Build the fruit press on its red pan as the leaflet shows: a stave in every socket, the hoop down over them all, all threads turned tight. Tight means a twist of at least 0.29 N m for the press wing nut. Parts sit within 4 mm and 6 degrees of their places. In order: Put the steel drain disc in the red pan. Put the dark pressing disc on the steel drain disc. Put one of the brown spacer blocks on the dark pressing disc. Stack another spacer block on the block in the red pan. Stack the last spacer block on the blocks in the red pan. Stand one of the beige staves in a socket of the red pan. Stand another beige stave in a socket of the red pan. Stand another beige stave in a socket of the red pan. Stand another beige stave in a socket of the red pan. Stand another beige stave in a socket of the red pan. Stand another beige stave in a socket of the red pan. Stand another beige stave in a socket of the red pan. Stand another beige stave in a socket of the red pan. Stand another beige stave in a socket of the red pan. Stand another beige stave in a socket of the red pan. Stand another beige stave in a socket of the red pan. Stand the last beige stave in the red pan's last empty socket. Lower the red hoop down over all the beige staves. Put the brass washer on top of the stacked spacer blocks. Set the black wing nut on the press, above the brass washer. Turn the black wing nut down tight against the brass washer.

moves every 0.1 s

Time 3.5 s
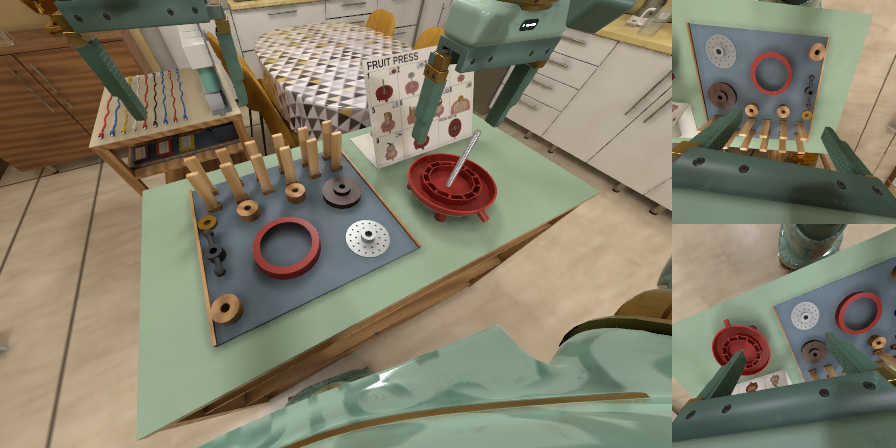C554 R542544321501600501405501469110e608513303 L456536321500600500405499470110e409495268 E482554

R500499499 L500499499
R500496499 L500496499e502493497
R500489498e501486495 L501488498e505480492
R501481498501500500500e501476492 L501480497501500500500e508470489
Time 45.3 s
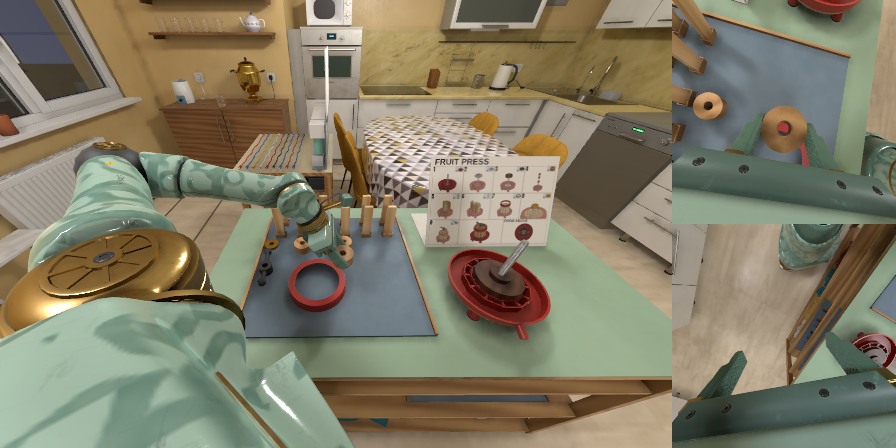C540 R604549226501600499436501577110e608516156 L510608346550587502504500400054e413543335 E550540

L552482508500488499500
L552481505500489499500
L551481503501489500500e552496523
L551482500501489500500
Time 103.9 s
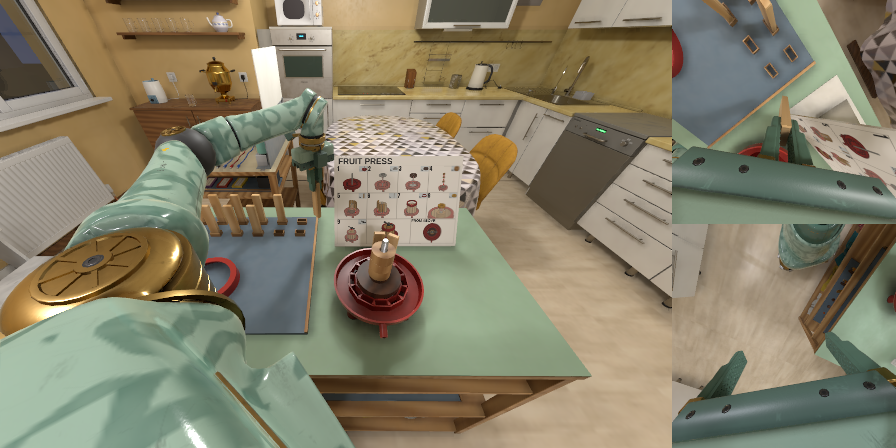C540 R604549226501600499436501577110e607516156 L487589395500600500581500558011e433540347 E550540

L512497486500519500500
L512498486500518500500
L512498486499518500500
L512498486499518500500
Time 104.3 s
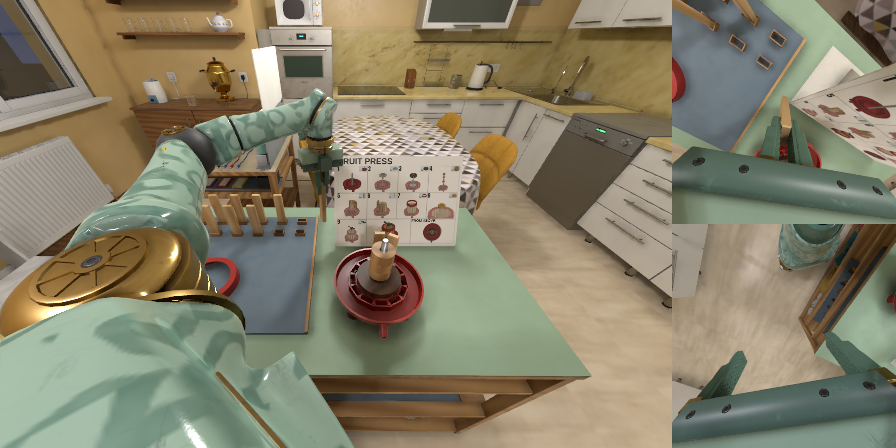C540 R604549226501600499436501577110e608516156 L492588389500600500594500533011e434540347 E550540

L513499486500518499500
L512499486500518499500
L511499486500518500500
L512500486500519500500
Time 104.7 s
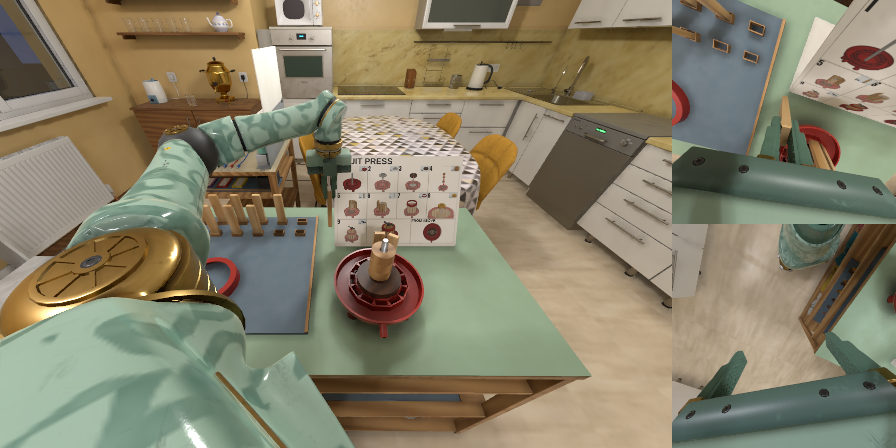C540 R604549226501600499436501577110e608516156 L497588383500600500600500505011e435540347 E550540

L513501486500519500500
L512501486500518500500
L512502486500518500500
L512503486499518500500
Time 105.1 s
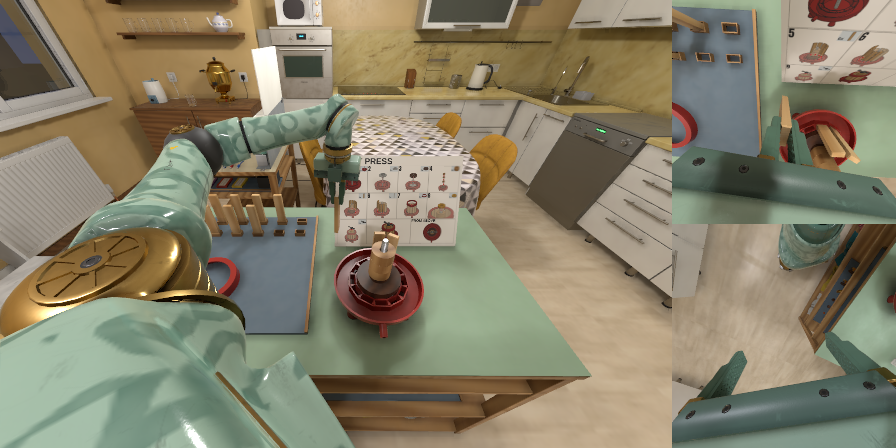C540 R604549226501600499436501577110e608516156 L503589377500600500597500477011e436540348 E550540

L512503486499518500500
L512503486500519499500
L512503486500519499500
L512503486500518500500
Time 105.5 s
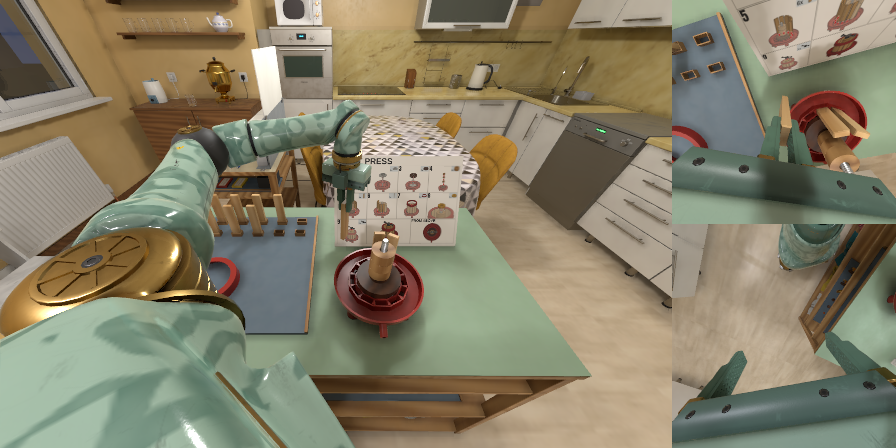C540 R604549226501600499436501577110e608516156 L508590371500600500587500450011e439541348 E550540

L512503486500518500500e507496502
L512503486500518500500
L512503487500518500500
L512503486500518500500
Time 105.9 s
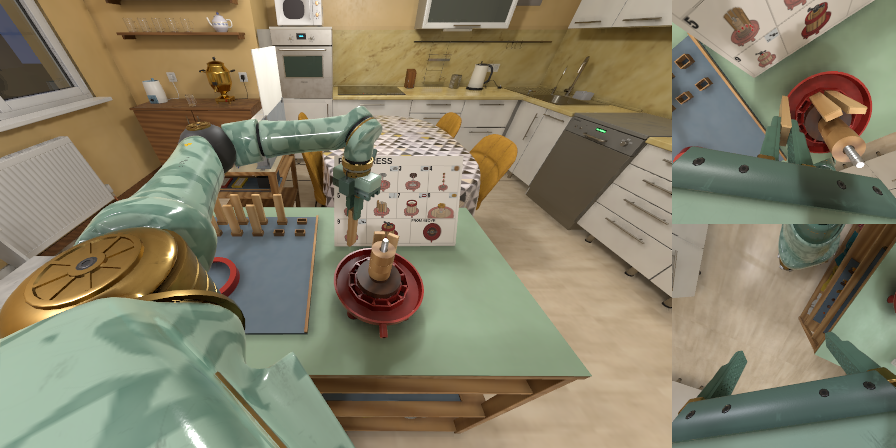C540 R604549226501600499436501577110e607515156 L514592365500600500570500428011e442539349 E550540

L512503486500518500500
L511503487500517500500
L509502489500515499500
L507501492499511499500
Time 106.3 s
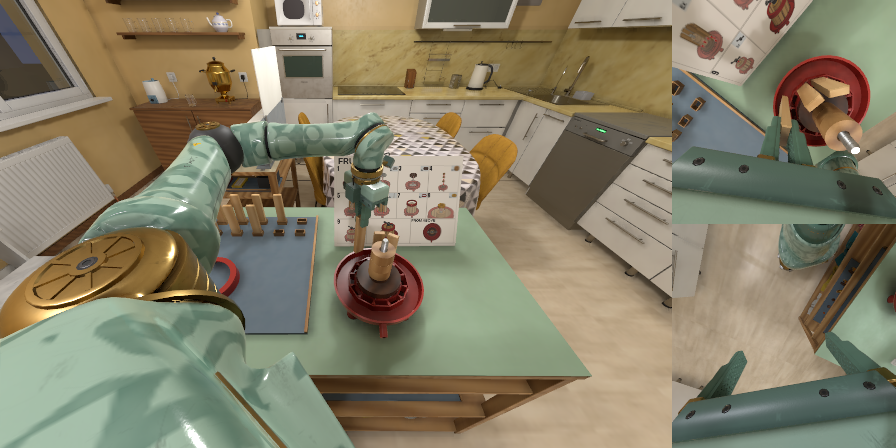C540 R604549226501600499436501577110e607515156 L518593360500600500550500413011e446540350 E550540

L504501495499507500500
L502500497
hold
L500499500501500500500
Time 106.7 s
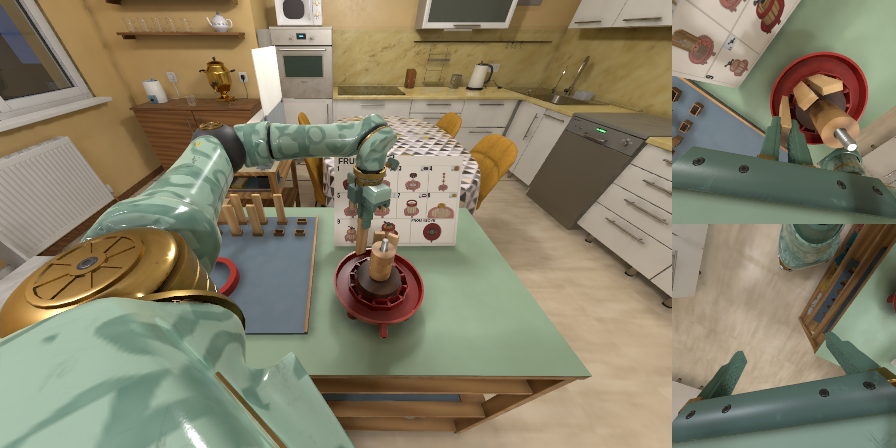C540 R604549226501600499436501577110e607515156 L519594359500600499546499411011e447540350 E550540

hold
hold
L501503495
L503507491
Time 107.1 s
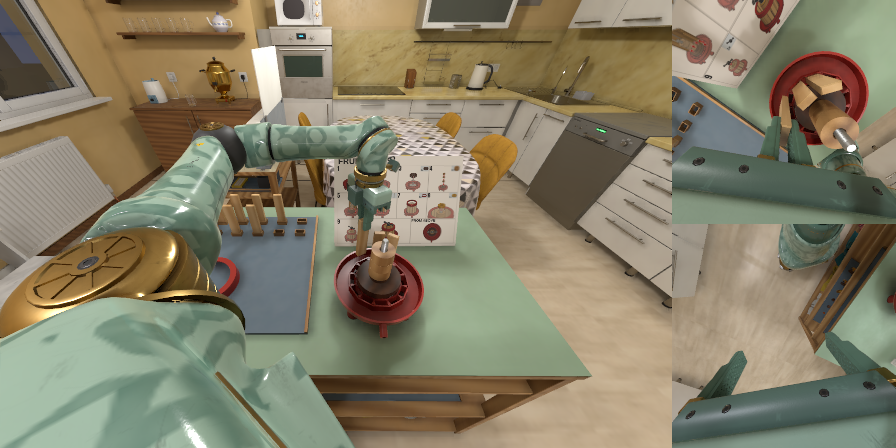C540 R604549226501600499436501577110e608515156 L519595357500600500546500411011e447540350 E550540

L504509490
L504511491499500499500
L502511494
L500510498
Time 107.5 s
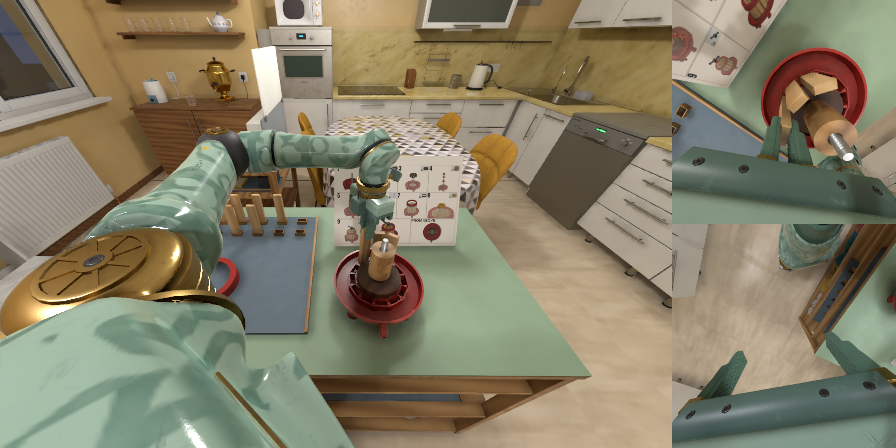C540 R604549226501600499436501577110e607515156 L521599354501600499546499411011e448542350 E550540

L500510499
L500511500
L499511500
L499508500
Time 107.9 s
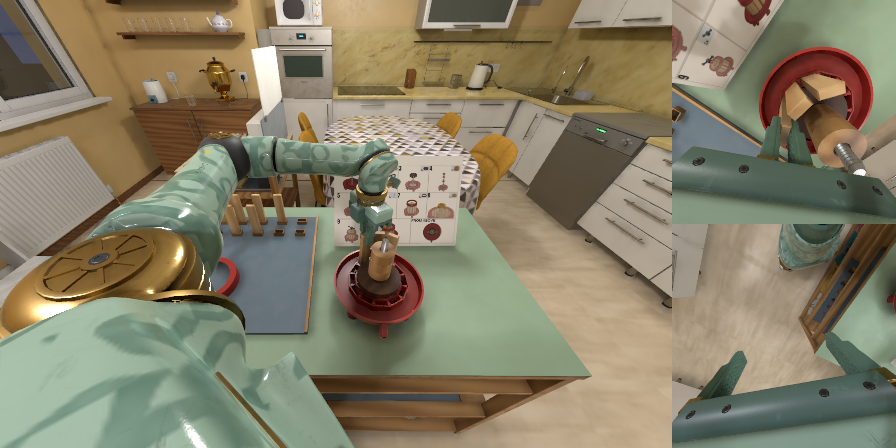C540 R604549226501600499436501577110e607515156 L521604354501600499546499411011e448544350 E550540

L499505499
hold
hold
hold
L499501500500500501519
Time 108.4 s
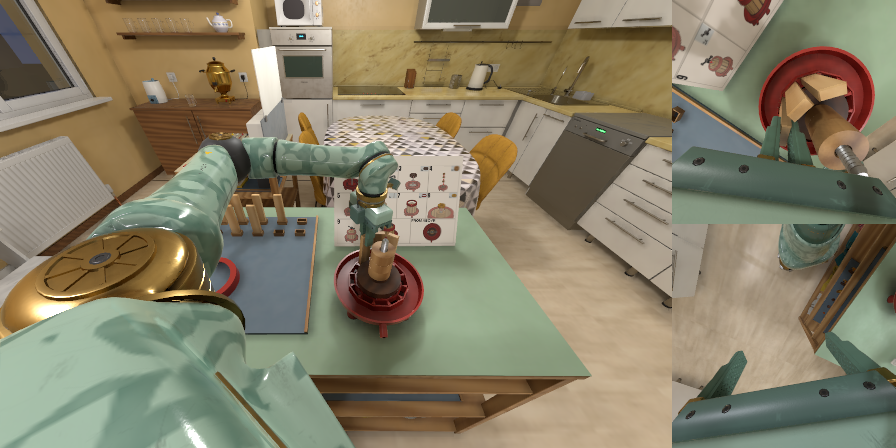C540 R604549226501600499436501577110e607516156 L521605354501600500546499411011e448544350 E550540

hold
hold
hold
hold
hold
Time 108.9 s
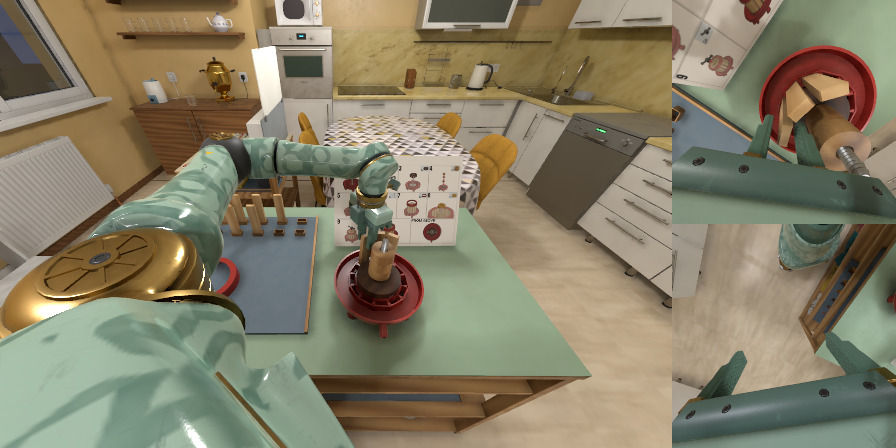C540 R604549226501600499436501577110e607515156 L521605354500600500546500411030e448544350 E550540

L500493499
L499486500
L492476503500501500500
L483470508500503500500
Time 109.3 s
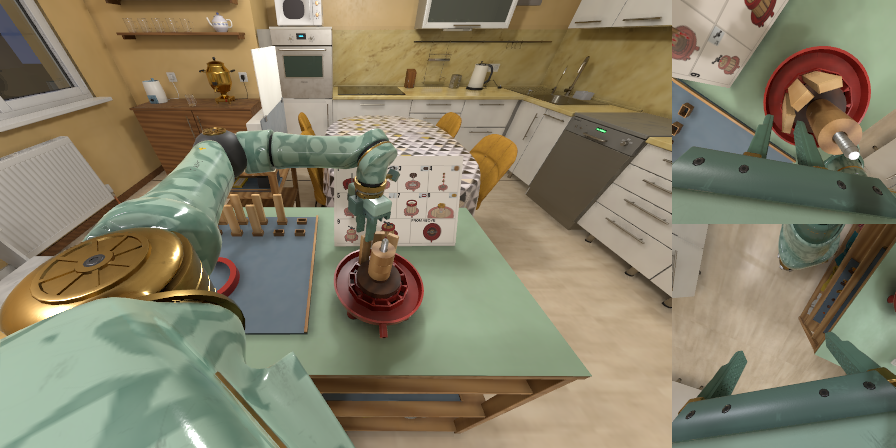C540 R604549226501600499436501577110e607515156 L519597355500600500545500411030e447542350 E550540

L469479514500505500500
L457493520500506500500
L452501523500507500500
L451504524500508500500
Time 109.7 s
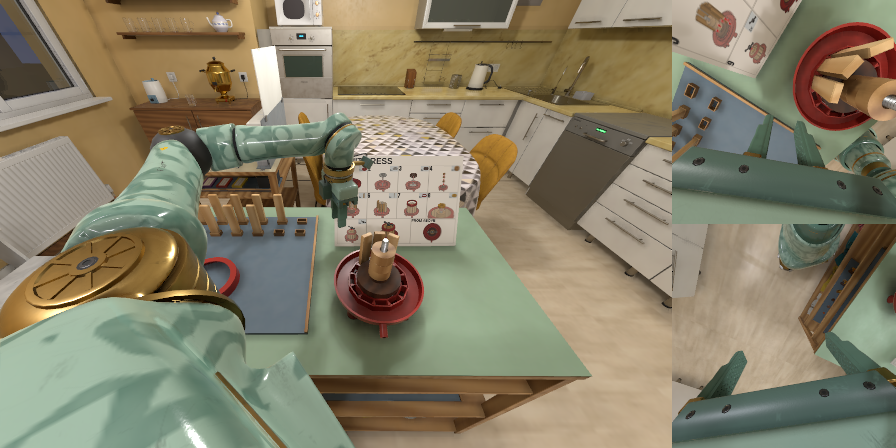C540 R604549225501600499436501577110e608516156 L500594365501600500536499407030e432540346 E550540

L451505523500508501500
L451504523500507501500
L451504523500507501500
L451505523500507500500
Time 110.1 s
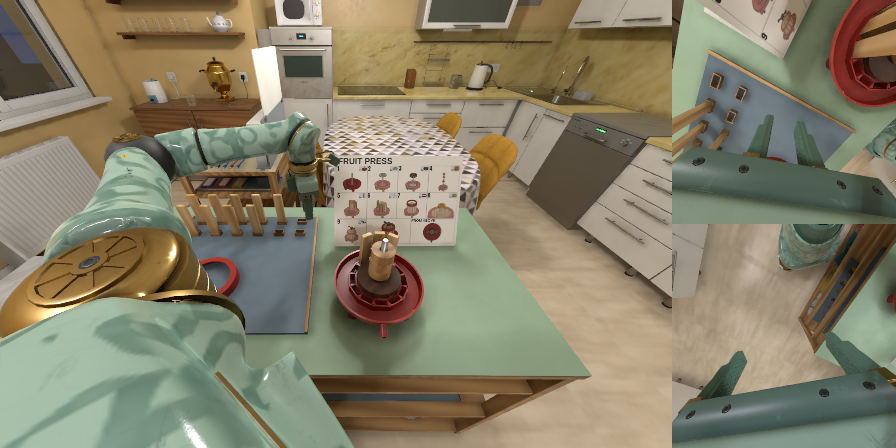C540 R604549226501600500436501577110e608516156 L479596375500600499525499403030e418541339 E550540

L451505523500507500500
L452504523501508501500
L452504523501508501500
L452505523500507500500
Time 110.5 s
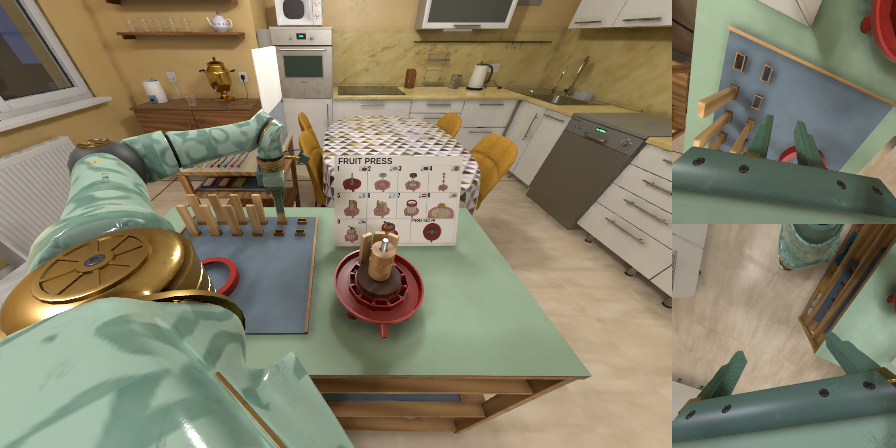C540 R604549226501600500436501577110e607516156 L458599386500600500514500401030e409541333 E550540

L452504523500507500500
L452504523501507501500
Re500499500 L455504521501507501500e497503497
L461505518500506500500
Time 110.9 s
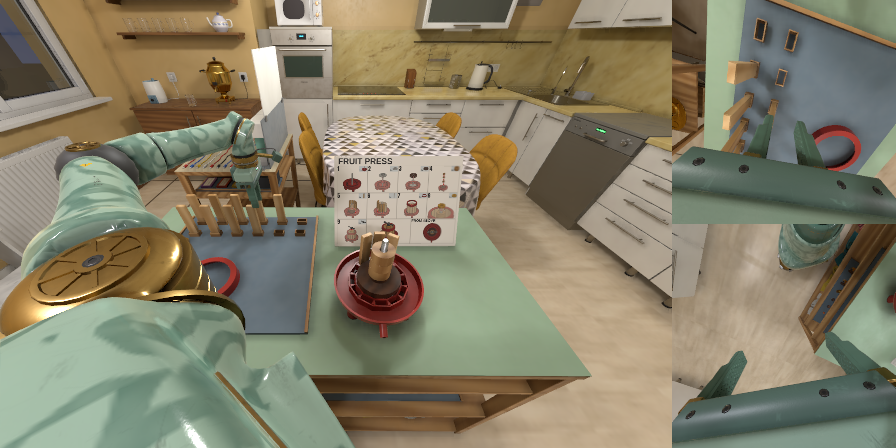C540 R604549226501600500436501577110e608516156 L438601396500600500503500400030e407541330 E550540

L472504514500504500500
L483503508501503501500
L493500504
hold
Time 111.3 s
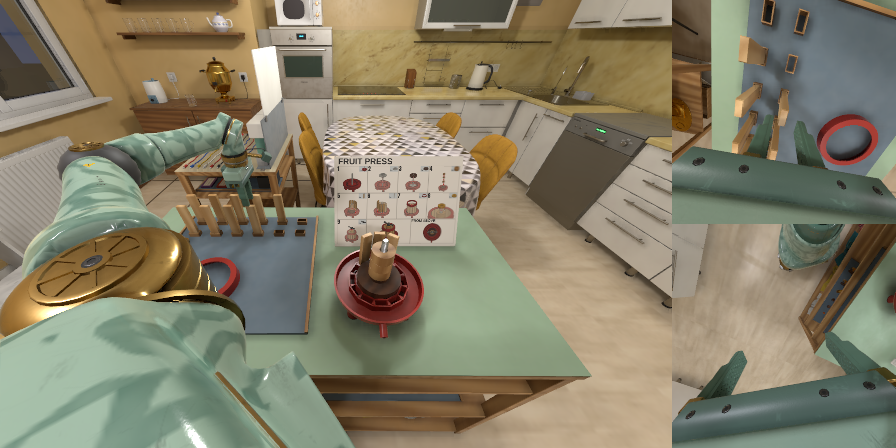C540 R604549226501600499436501577110e608516156 L431602399500600500500500400030e407541331 E550540

hold
hold
L500505500500501500500
L499512501500502500500
L499518501
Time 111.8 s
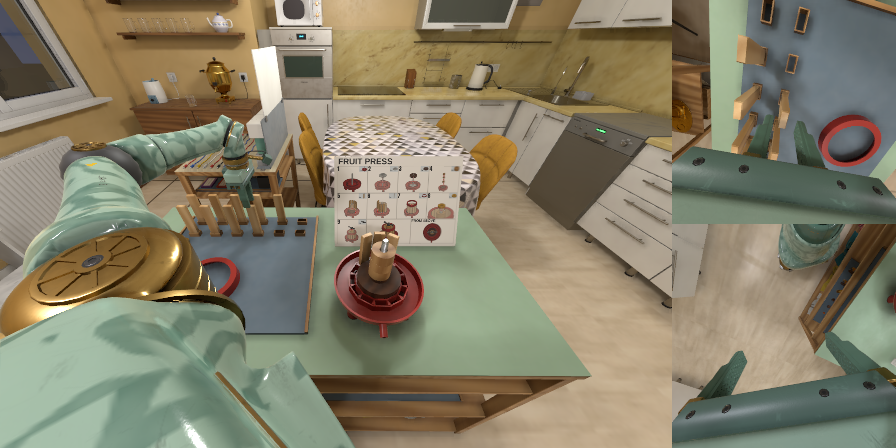C540 R604549226501600499436501577110e608516156 L431605400500600500498500400030e408542331 E550540

L500521500
L500517500
L500511500
L499505499
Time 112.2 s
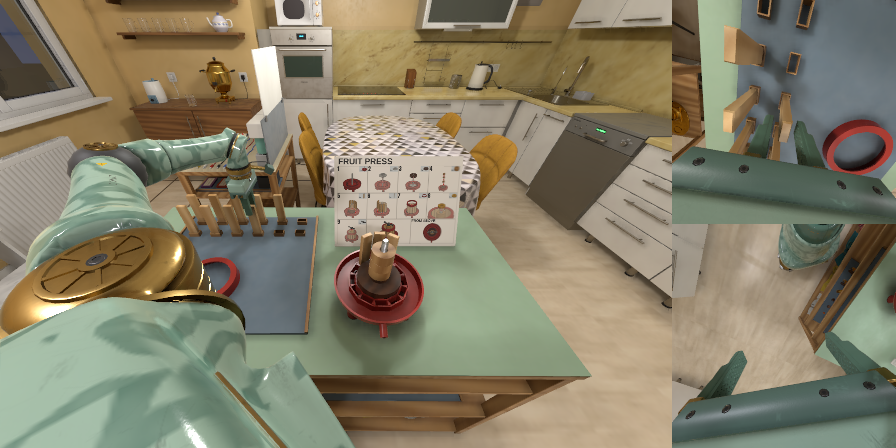C540 R604549226501600499436501577110e608516156 L431612400500600500498500400030e409542332 E550540

hold
L500500500
L500500500500500500470
hold
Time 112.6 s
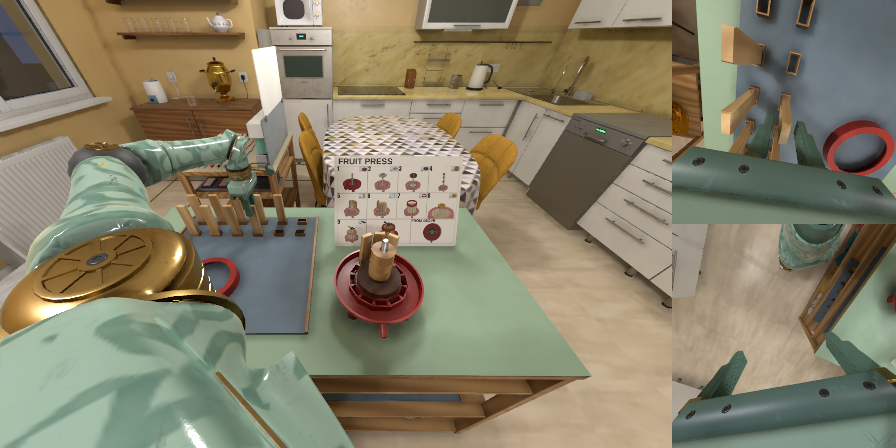C540 R604549226501600499436501577110e608516156 L431613400500600500498500400016e409542332 E550540

hold
hold
L500499500
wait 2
L500493500
L502485499
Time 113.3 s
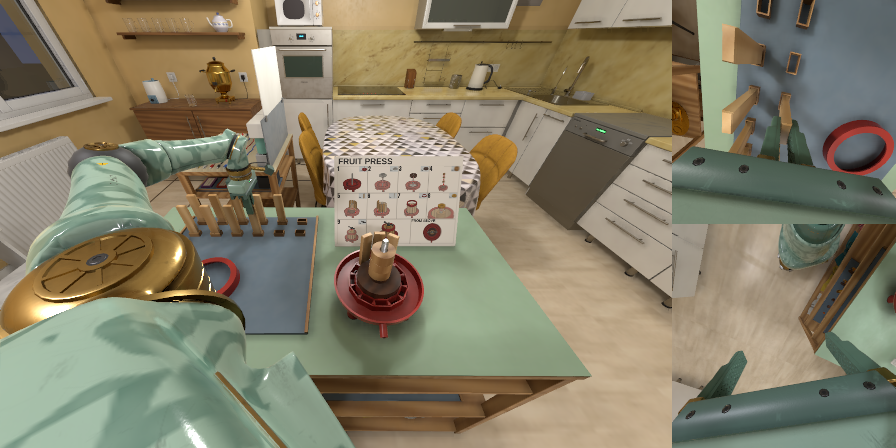C540 R604549226501600499436501577110e608516156 L431612400500600500498500400011e409542332 E550540

L510479493500496500500
L521476486500492500500
L533481479500488500500
L543489474499484500500
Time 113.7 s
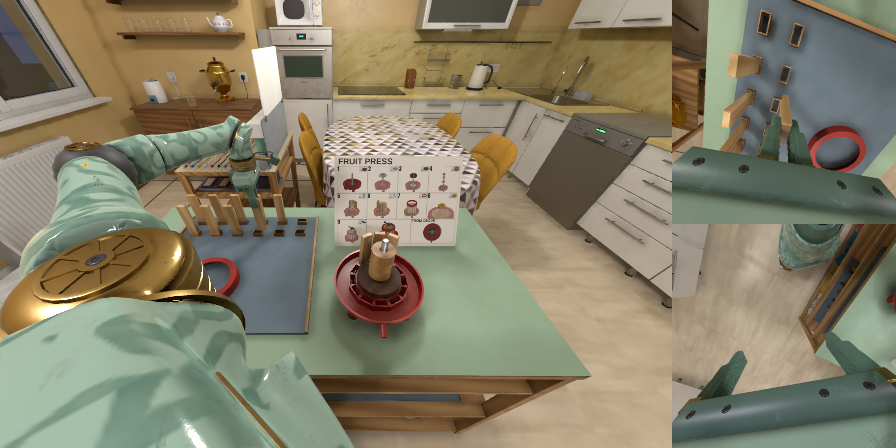C540 R604549226501600499436501577110e608516156 L440603394499600501509501400011e406541330 E550540

L547493472499483499500
L548494471499483499500e503503504
L548494471499482500500e507503508
L548493471499482500500e511501510
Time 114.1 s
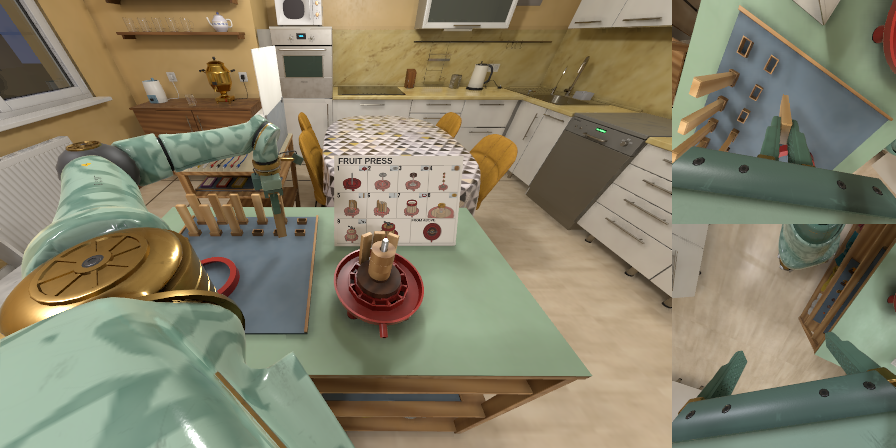C540 R604549225501600499436501577110e607515156 L460599381499600500535501406011e408541331 E550540

L548493471500483499500
L548494470500482499500
L548494470499482500500
L548493471499483500500
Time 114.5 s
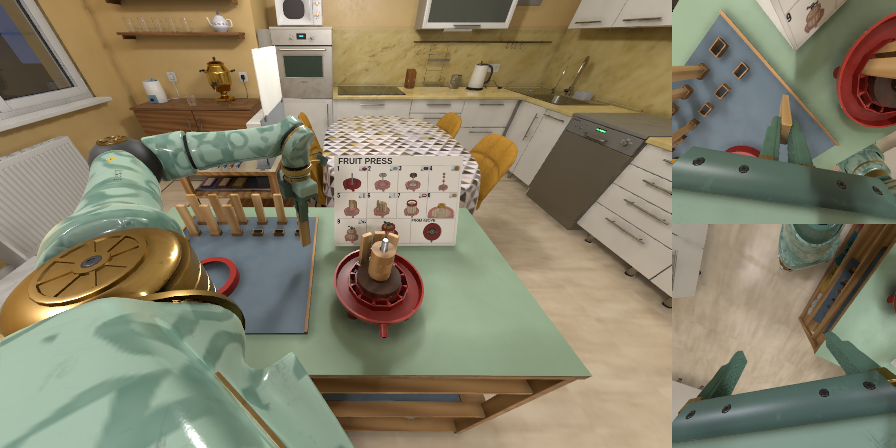C540 R604549225501600499436501577110e608515156 L481596368500600500559501419011e415541337 E550540

L548493471500483499500e529496519
L547494471500483499500e532494518
L544495473500484500500
L539496476499485500500
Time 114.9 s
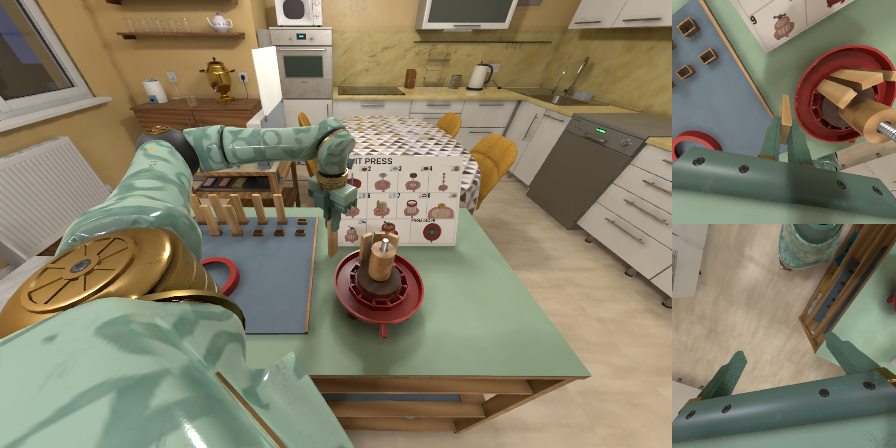C540 R604549226501600499436501577110e608515156 L501594356499600500577501437011e429539345 E550540

L529497483499489499500
L517499489500493499500
L507500494
L502499498
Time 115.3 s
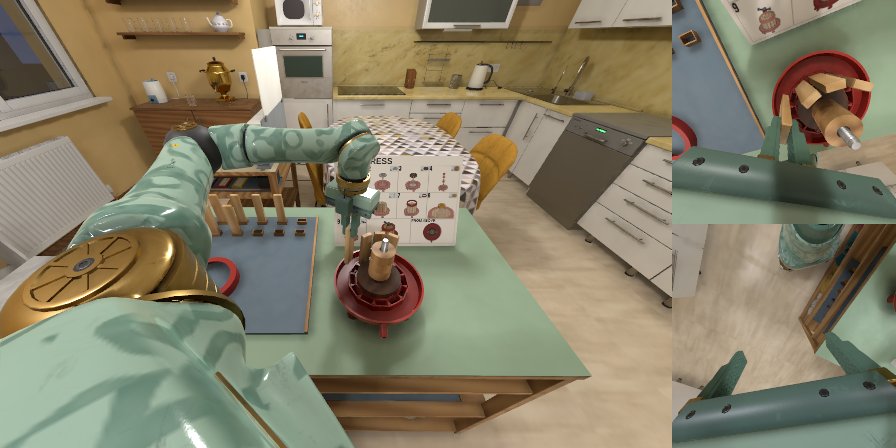C540 R604549226501600499436501577110e607515156 L510594350500600500584500446011e437539348 E550540

hold
hold
L503503498
L507507495
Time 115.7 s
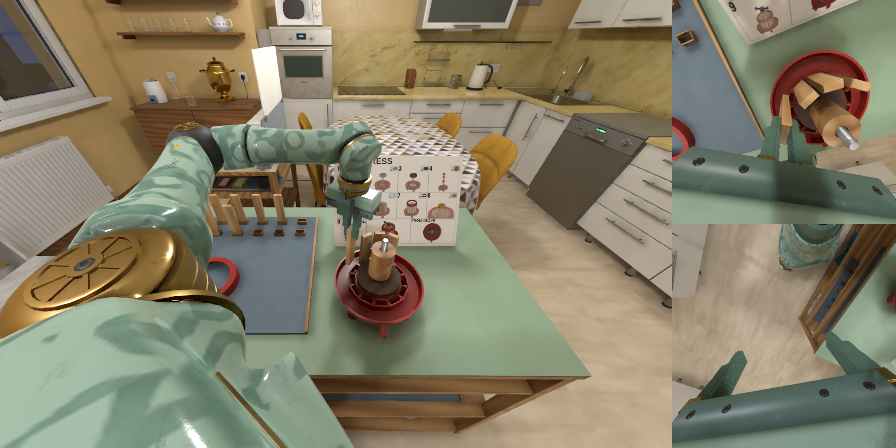C540 R604549226501600499436501577110e608515156 L511595350500600500584500446011e438539348 E550540

L510509494
L509511494
L505511496
L502510498
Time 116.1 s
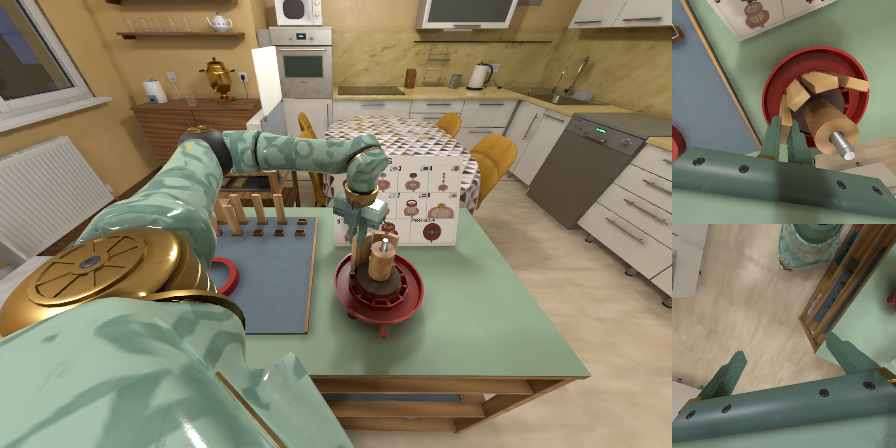C540 R604549226501600499436501577110e607515156 L514600348500600500584500446011e441541349 E550540

L500510499
L500511500
L499511500
L499508500
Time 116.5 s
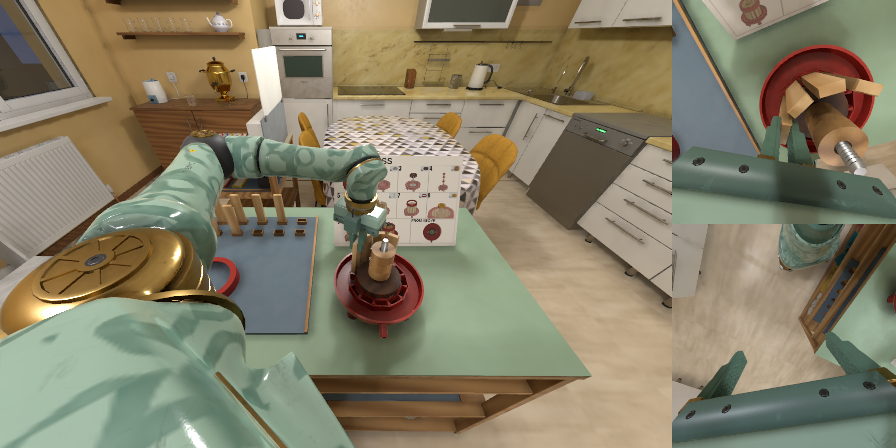C540 R604549226501600499436501577110e607515156 L514604348500600500584499446011e441543349 E550540

L499504500
hold
hold
L499502500500500501519
hold
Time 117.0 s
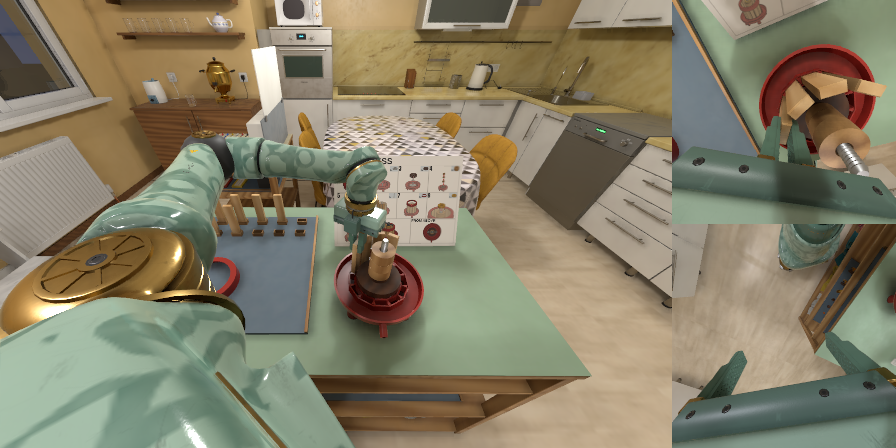C540 R604549226501600499436501577110e607516156 L514605348500600500584500446012e442543349 E550540

hold
hold
L500499499
hold
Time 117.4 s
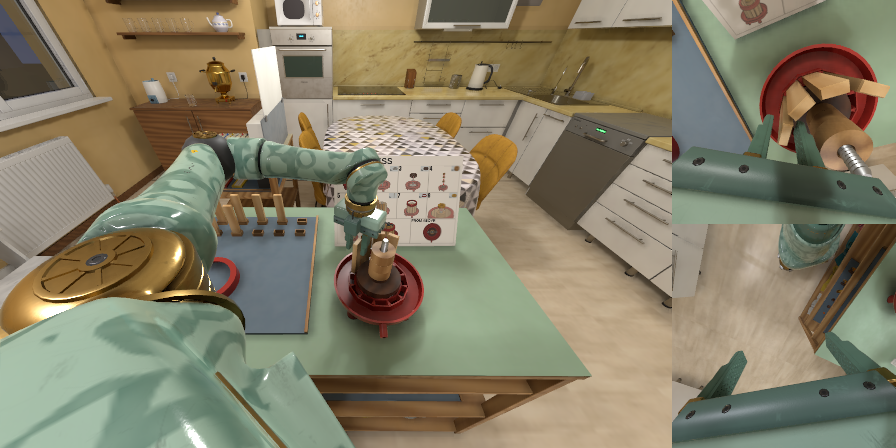C540 R604549226501600499436501577110e607515156 L514605348500600500584500446030e442543349 E550540

hold
L500493500
L499486500
L495477504500501499500
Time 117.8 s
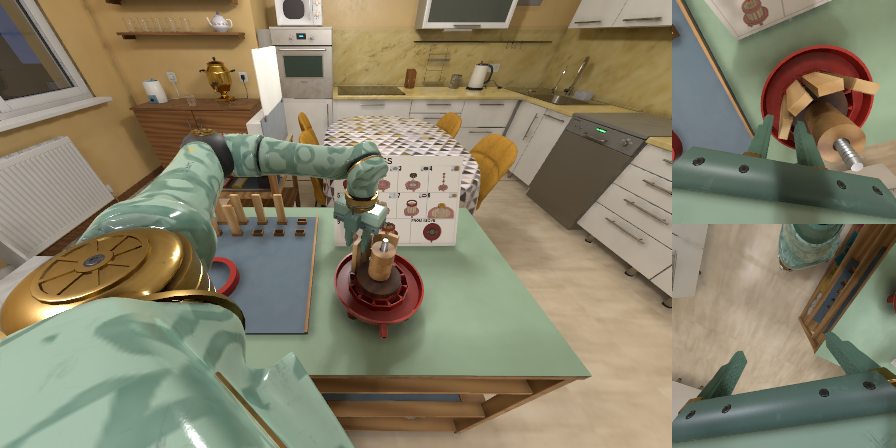C540 R604549226501600499436501577110e607515156 L514601348500600500584500446030e442542349 E550540

L490471510500504499500
L479479521500509500500
L469491531500514501500
L464500536500516501500
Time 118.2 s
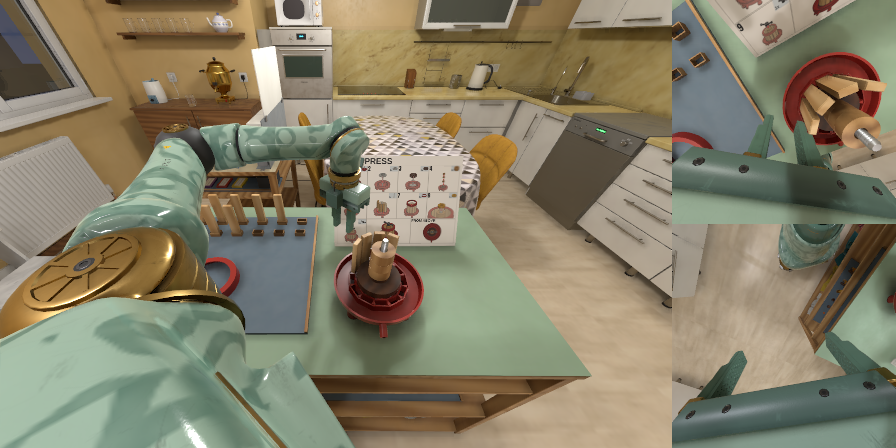C540 R604549226501600499436501577110e607515156 L504594359500600500574500433030e434540347 E550540

L464503537500516500500
L465504536500516500500
L464505536500516500500
L464505536500515500500
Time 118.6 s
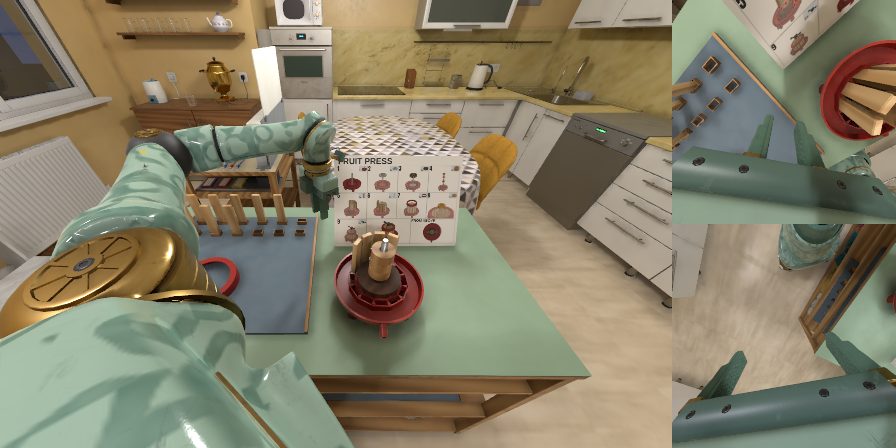C540 R604549226501600500436501577110e607515156 L488596375501600499556499417030e424540343 E550540

L464505536501515501500
L464505536501516501500
L464505536501516500500
L464504537501516500500
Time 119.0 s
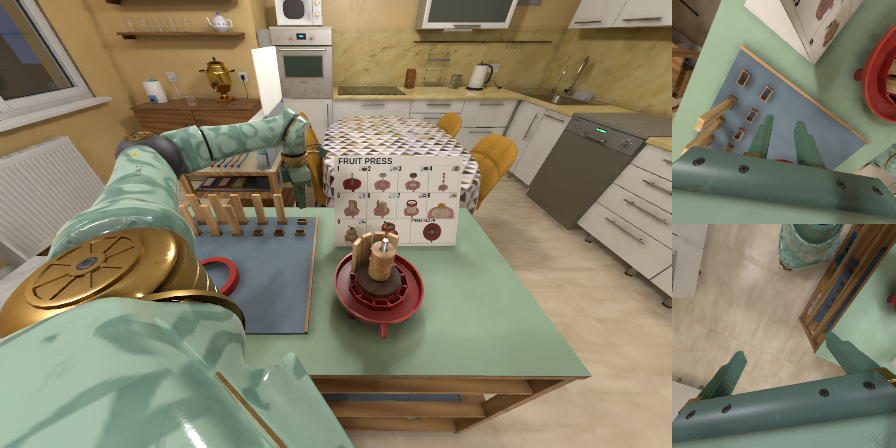C540 R604549226501600500436501577110e607515156 L473598391500600499535499406030e421541341 E550540

L464504537501516500500
L465504537501516500500
L466505536501516501500
L469505533501515501500e516497509
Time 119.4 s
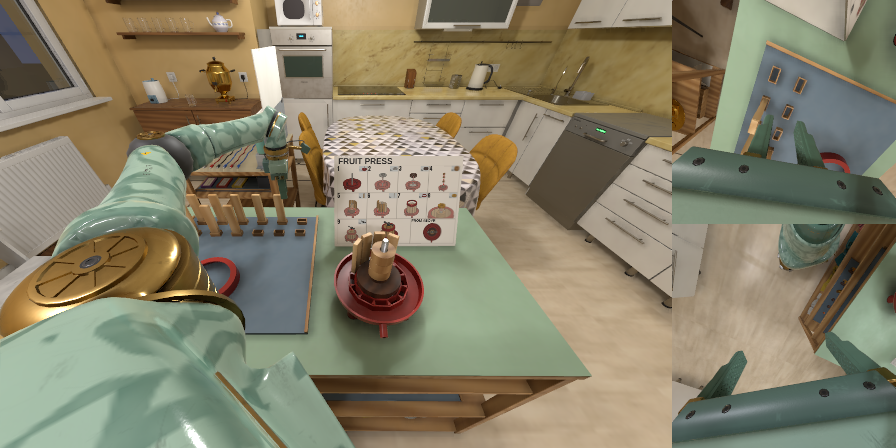C540 R604549226501600500436501577110e608516156 L458601407500600499512499401030e424541343 E550540

L472504529501513500500
L480502521501509500500
L488503512501505501500
L496501506
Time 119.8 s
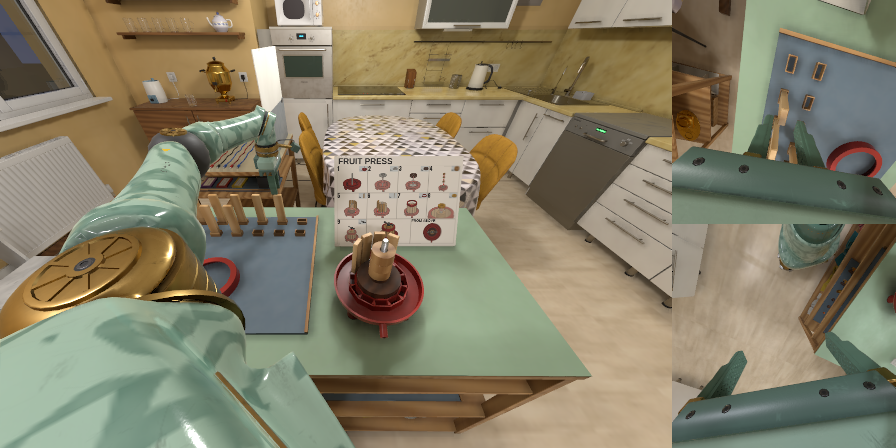C540 R604549226501600499436501577110e608516156 L450602415500600500500500400030e431541346 E550540

L499500502
hold
hold
L501505500500502500500
L502511499500503500500
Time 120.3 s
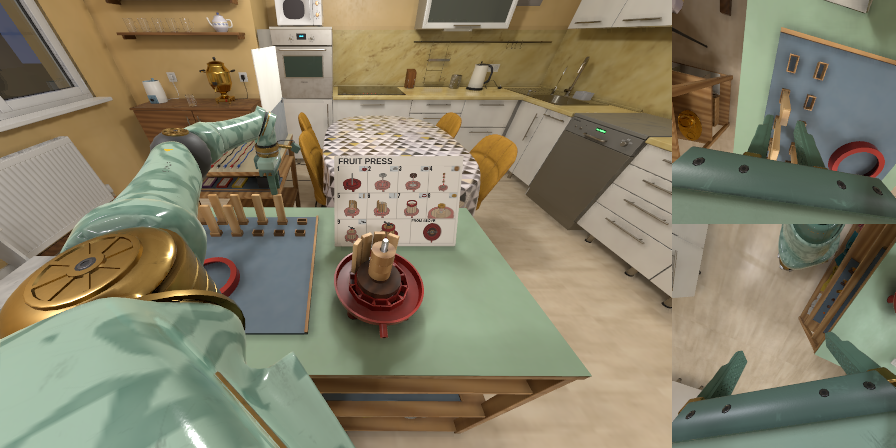C540 R604549226501600499436501577110e608516156 L450603416500600500499500400030e432541346 E550540

L501517499
L500521500
L500518500
L501511500
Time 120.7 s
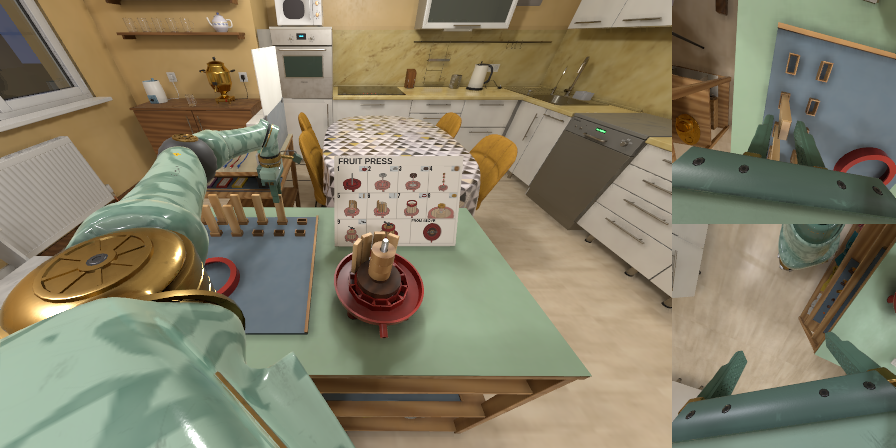C540 R604549226501600499436501577110e608515156 L450611416500600500498500400030e433544346 E550540

L501505499
hold
hold
L500499500500500500470
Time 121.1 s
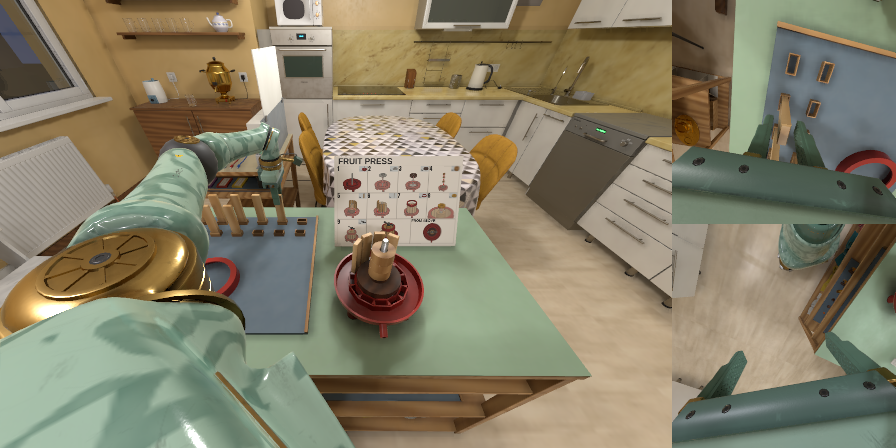C540 R604549226501600499436501577110e608516156 L451613416500600500498500400030e433544346 E550540

hold
hold
hold
hold
hold
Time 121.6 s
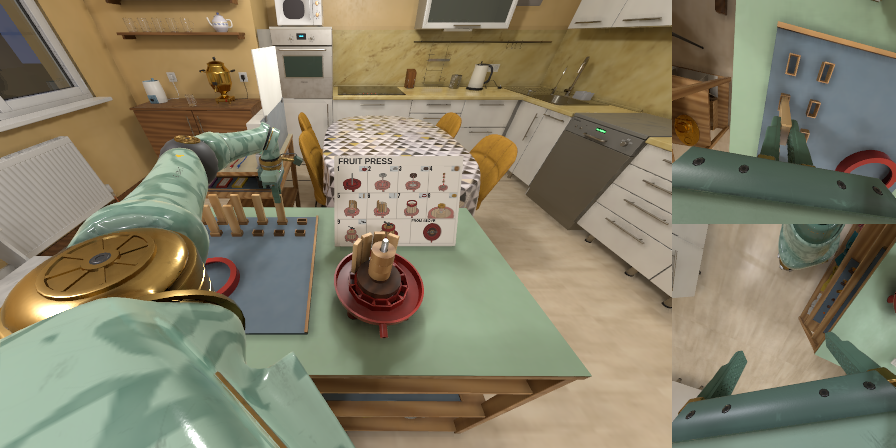C540 R604549226501600499436501577110e608516156 L451613416500600500498500400011e433544346 E550540

L499493500
L501485498500501500500
L507478490500503500500
L513476480500507500500
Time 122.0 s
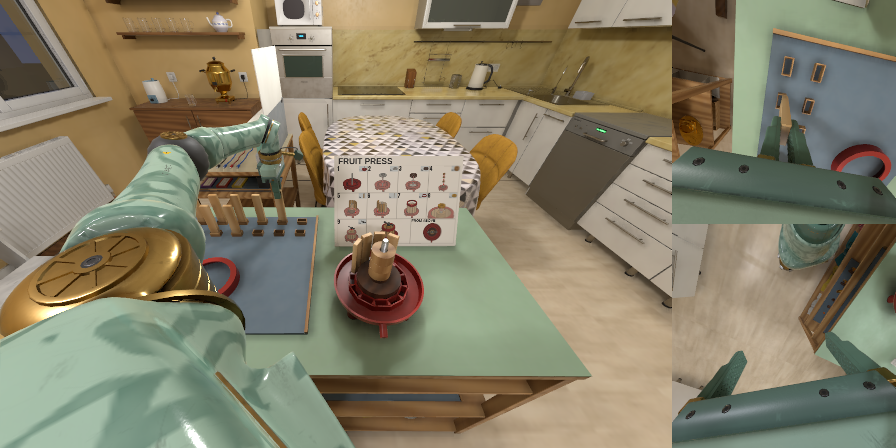C540 R604549226501600499436501577110e608516156 L453606413500600500494500400011e430542345 E550540

L521481468500511500500
L528488458499514500500
L532492454499516500500
L533493453499517500500
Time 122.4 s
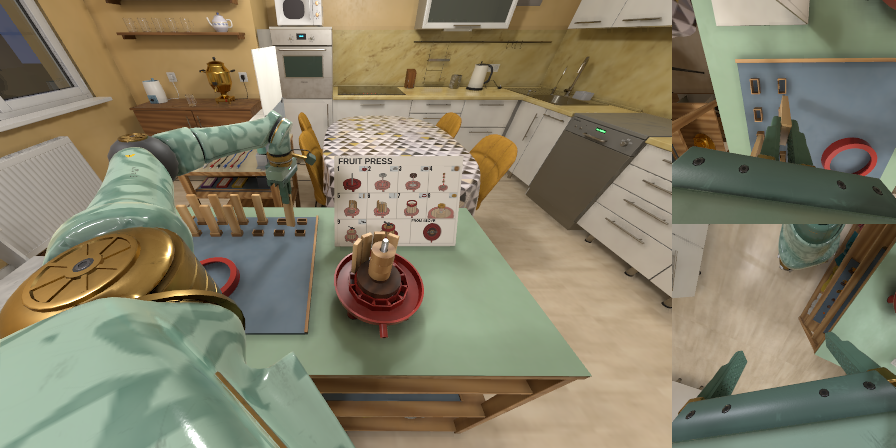C540 R604549226501600499436501577110e608515156 L465600395499600501472501404011e419541340 E550540

L532494453499516499500
L532494454498516499500
L532493454498517500500
L532493454499516500500
